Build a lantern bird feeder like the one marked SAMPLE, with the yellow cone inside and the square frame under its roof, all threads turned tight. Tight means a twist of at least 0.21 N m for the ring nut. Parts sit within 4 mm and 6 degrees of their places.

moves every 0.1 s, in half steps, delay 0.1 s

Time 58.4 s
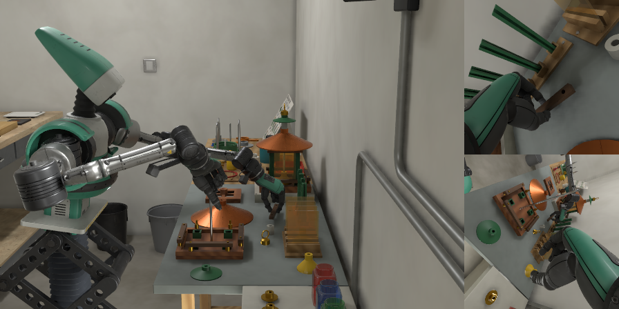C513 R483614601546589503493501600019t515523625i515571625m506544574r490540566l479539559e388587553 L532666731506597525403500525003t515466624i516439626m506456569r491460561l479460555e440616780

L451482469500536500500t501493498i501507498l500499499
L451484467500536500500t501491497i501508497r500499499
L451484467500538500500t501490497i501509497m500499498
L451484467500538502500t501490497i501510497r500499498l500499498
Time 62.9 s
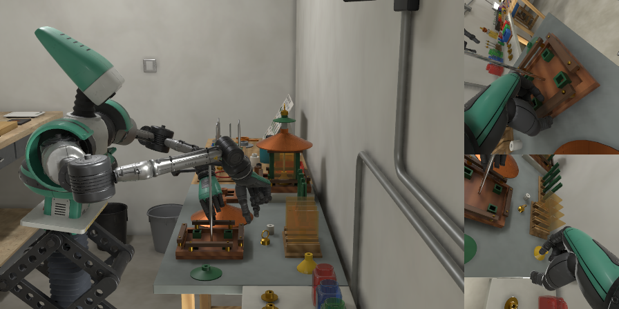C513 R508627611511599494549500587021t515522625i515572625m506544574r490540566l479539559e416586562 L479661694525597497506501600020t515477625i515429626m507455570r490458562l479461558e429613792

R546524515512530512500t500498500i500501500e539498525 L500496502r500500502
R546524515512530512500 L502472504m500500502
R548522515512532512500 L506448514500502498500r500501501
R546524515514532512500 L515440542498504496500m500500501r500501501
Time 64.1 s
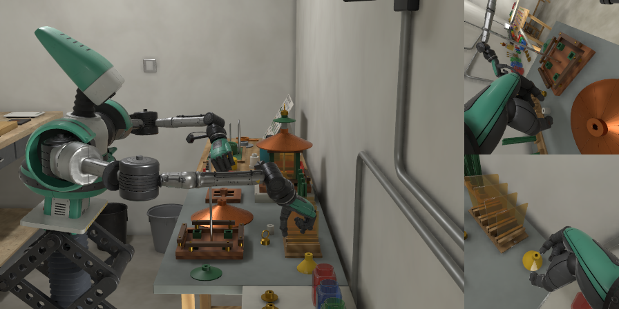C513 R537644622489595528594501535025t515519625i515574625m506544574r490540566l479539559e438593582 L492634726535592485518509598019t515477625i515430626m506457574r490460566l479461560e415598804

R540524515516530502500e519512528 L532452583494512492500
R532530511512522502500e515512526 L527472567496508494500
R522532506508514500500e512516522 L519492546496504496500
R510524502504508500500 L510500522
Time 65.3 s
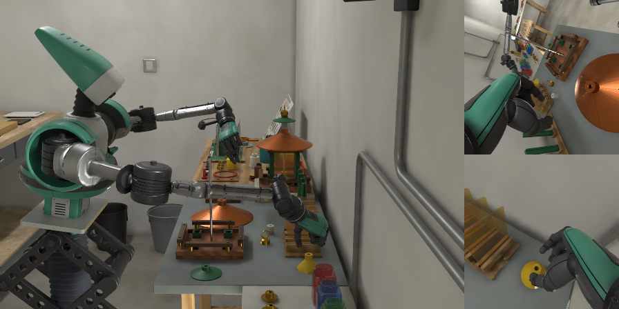C513 R548654626495590542599500511026t515519625i515575625m506544574r490540566l479539559e444598590 L500624747540589477527513595019t515477625i515430626m506457574r490460566l479461560e413596805

R500546500
R500532500
R498514500
hold
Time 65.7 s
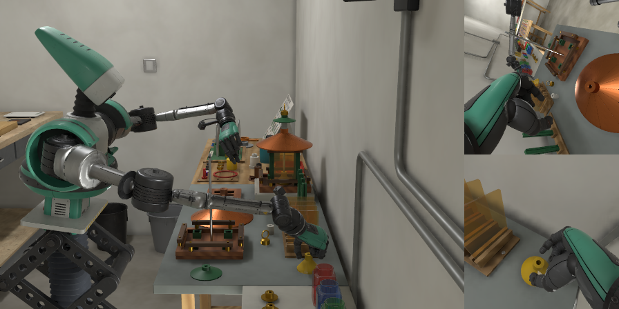C513 R548663626496590543599500511026t515519625i515575625m506544574r490540566l479539559e444603592 L500624747540589477527513595019t515477625i515430626m506457574r490460566l479461560e413596805

R500498500
Rt500506500i500495500
hold
Rt500506500i500495500
Rt500505500i499495500
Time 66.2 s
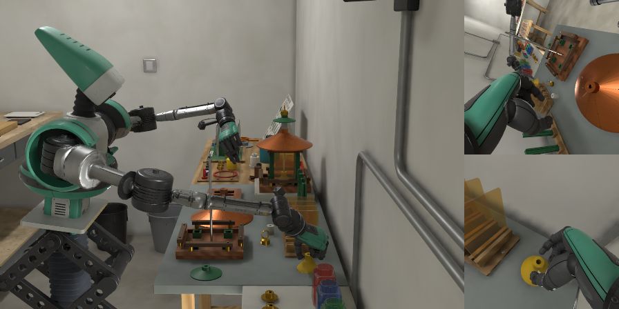C513 R548663626496590543599499511020t515523625i515572625m506544574r490540566l479539559e444603593 L500624747540589477527513595019t515477625i515430626m506457574r490460566l479461560e413596805

Rt500505500i499495500
Rt500505500i500495500
Rt500505500i501494500
Rt500505500i501495500
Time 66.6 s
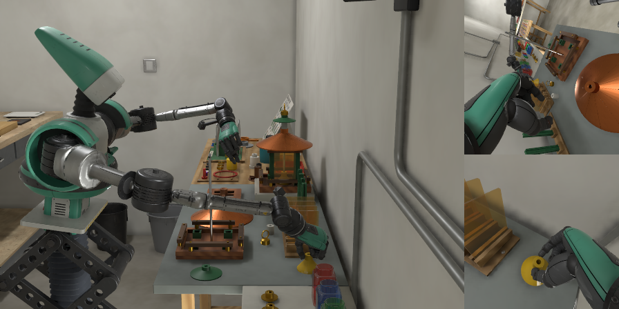C513 R548663626496590543599499511011t515529625i515566625m506544574r490540566l479539559e444603593 L500624747540589477527513595019t515477625i515430626m506457574r490460566l479461560e413596805

Rt500505500i500494500
Rt500504499i500496499
Rt501508497i501492497m500500498r500501498l500500498
Rt501511496i502490496m500500497r500500497l501500497
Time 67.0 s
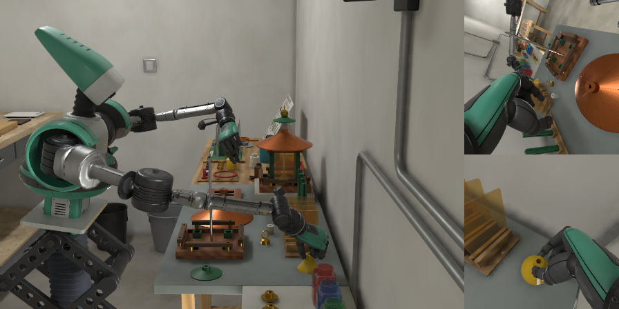C513 R548662626496590543599499511007t515531625i515563626m506544574r490540566l479539559e444603593 L500624747540589477527513595019t515477625i515430626m506457574r490460566l479461560e413596805

R500486500m500500497r500500497
R500462500t501512497i502490497m500500497r500500497l501501497
R498440502t501511497m500500497r500500497
R494426504i501489497m500500497r500500497l500500498
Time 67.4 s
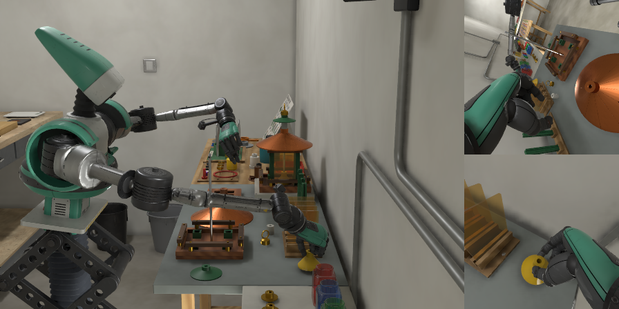C513 R548659626496590543599499511006t515532624i516563625m506544571r490540562l479539556e444602591 L500624747540589477527513595019t515477625i515430626m506457574r490460566l479461560e413596805

R492422504m500500497r500500497l500500498e492454478
R488422506
R486422510500498500500m500500497r500501497l500501498
R482426512
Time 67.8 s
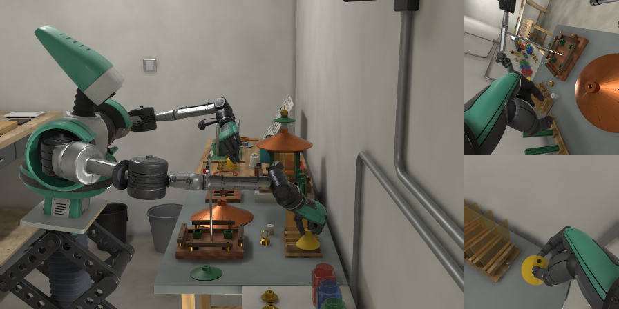C513 R546643627496590543599499511006t515532624i516563625m506544567r490540559l479540553e442592586 L500624747540589477527513595019t515477625i515430626m506457574r490460566l479461560e413596805

R480426514500496502500m500500497
R476428517r499501499l500501499
R470430521500496500500e484462482
R466432521500496500500
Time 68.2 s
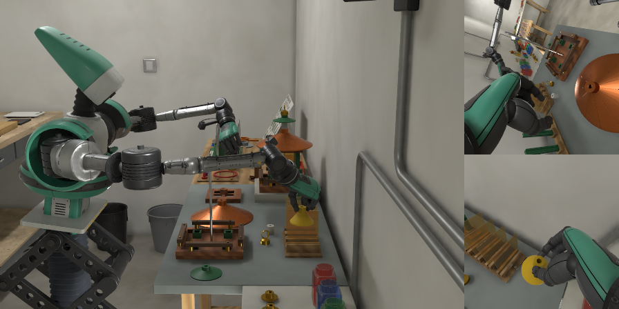C513 R542627630495590543599500513006t515532624i515563625m507544564r490541557l478541552e439585582 L500624747540589477527513595019t515477625i515430626m506457574r490460566l479461560e413596805

R463434525500496500500m500501499r500502499
R459438527500496500500
R451438533502494502500
R441436539502492502500
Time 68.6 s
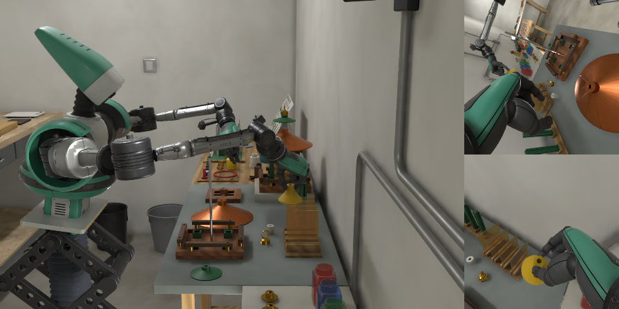C513 R533613635494591542599499516007t515532624i515563625m507545563r490543556l478542551e435578578 L500624747540589477527513595019t515477625i515430626m506457574r490460566l479461560e413596805

R435436545500492500500e472466481
R429442548500492500500
R425448550500490502500
R423454552500490502500
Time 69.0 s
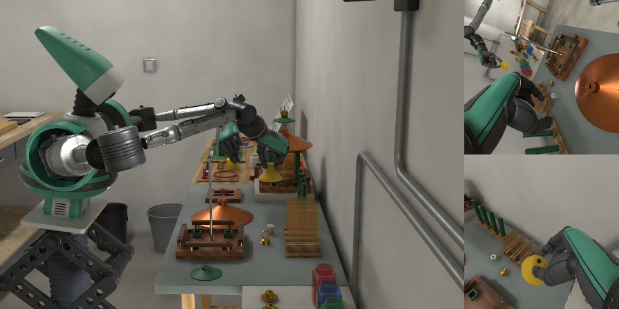C513 R519599645492590542598499521007t515532624i515563625m507545563r490543556l478542551e429572574 L500624747540589477527513595019t515477625i515430626m506457574r490460566l479461560e413596805

R423456552500490500500
R423458552500490500500e482478494
R423456554500490502500e484474498
R421458554500490502500e488474502
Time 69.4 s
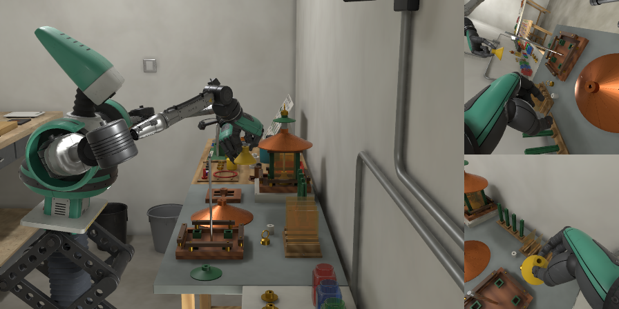C513 R502590656489591541596499528007t515532624i515563625m507545563r490543556l478542551e424568571 L500624747540589477527513595019t515477625i515430626m506457574r490460566l479461560e413596805

R421458554500490502500
R421462554500492502500
R433484545500492500500
R457518527502494500500
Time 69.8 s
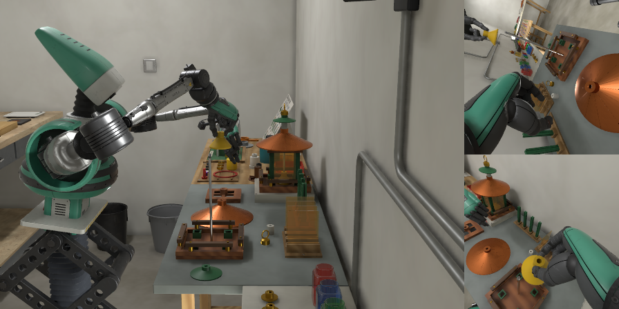C513 R484581667485591539594500534007t515532624i515563625m507545563r490543556l478542551e422562572 L500624747540589477527513595019t515477625i515430626m506457574r490460566l479461560e413596805

R482530514
R496518504
hold
hold
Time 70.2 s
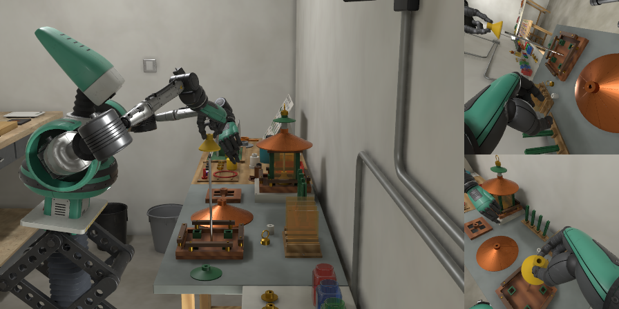C513 R478585671485590540593500536007t515532624i515563625m507545563r490543556l478542551e422564571 L500624747540589477527513595019t515477625i515430626m506457574r490460566l479461560e413596805

R498498500
hold
R500500500
R498506498498500500500
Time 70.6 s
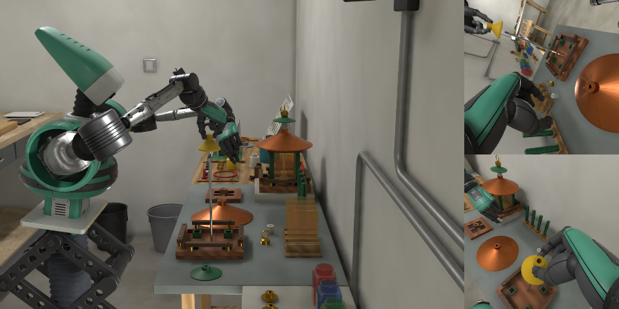C513 R478585671484590540593500536007t515532624i515563625m507545563r490543556l478542551e422564571 L500624747540589477527513595019t515477625i515430626m506457574r490460566l479461560e413596805

R498512498498500498500
R498512500
R498512500
R500512500
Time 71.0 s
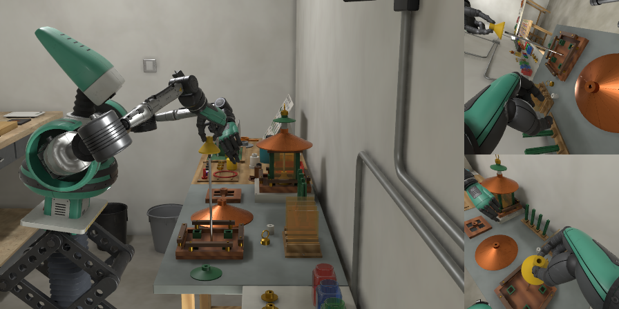C513 R478587671485591539593500536007t515532624i515563625m507545563r490543556l478542551e421564571 L500624747540589477527513595019t515477625i515430626m506457574r490460566l479461560e413596805

R500514500
R500514500e496498498
R500512500
R498506500
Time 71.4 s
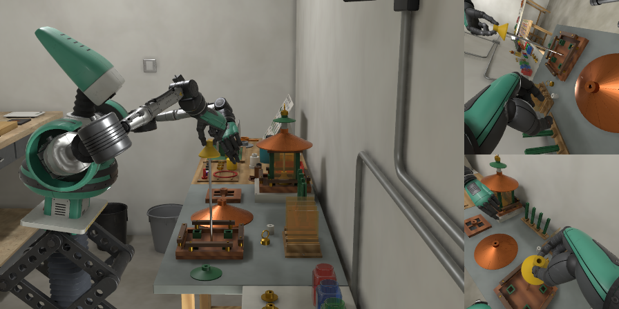C513 R478590671485591539593500536007t515532624i515563625m507545563r490543556l478542551e421565570 L500624747540589477527513595019t515477625i515430626m506457574r490460566l479461560e413596805

hold
hold
hold
R500524500 L510500492500492500500
